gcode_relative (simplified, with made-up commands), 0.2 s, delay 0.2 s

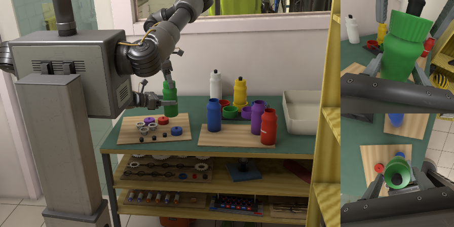R 481 -219 273, 7 -14 -99, -89 -46 0, 73. L 483 -222 186, 50 -85 -17, -86 -51 0, 67. Base. Camera -1026 -658 830, 87 26 -41, 25 -97 -7

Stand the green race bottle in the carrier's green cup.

T1 G91 G1 X0.2 Y0.2 Z0.4 A-3.0 B-3.7 C10.8 S72.8
T2 G91 G1 X0.0 Y0.0 Z0.0 A0.0 B0.0 C0.0 S60.8
